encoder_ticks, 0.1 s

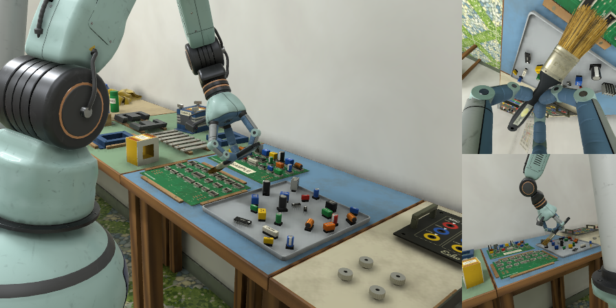R joints -33 19 122 -45 57 58, 337 79 119, 9 -56 -82, 99 16 0, 7, tips 0 -18 131, 7 4 130, -6 5 130. Torso joints 222. Base. Camera -108 -641 411, 48 82 -31, 87 -49 3
1671,2259,3435,1535,2700,2711,7,0,-18,131,7,4,130,-6,5,130,222,0,0,2048

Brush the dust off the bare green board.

1750,2285,3357,1566,2655,2601,0,0,-1,118,2,-9,121,-3,-8,124,222,0,0,2048
